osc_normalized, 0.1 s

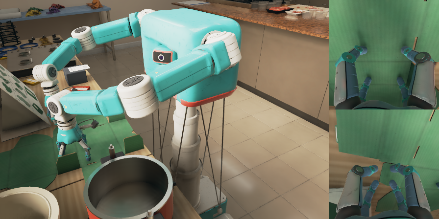R 532 -147 29, -6 15 -99, 58 81 9, 39, tips 0 -27 123, 26 0 123, 0 26 123, -27 0 123. L 528 96 15, 1 -1 -100, -66 75 -2, 96, tips 0 55 123, 55 0 123, 0 -54 123, -54 0 123. Base. Camera 563 896 607, -39 -77 -50, -88 47 -4

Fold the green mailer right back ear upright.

[0.004, 0.015, -0.029, 0.000, 0.003, 0.002, 0.37, 0.000, 0.000, 0.000, 0.000, 0.000, 0.000, 0.000, 0.000, 0.000, 0.000, 0.000, 0.000, 0.000, 0.000, 0.000, 0.003, 0.001, -0.001, -0.51, 0.000, 0.000, 0.000, 0.000, 0.000, 0.000, 0.000, 0.000, 0.000, 0.000, 0.000, 0.000, 0.000, 0.000, 0.000]
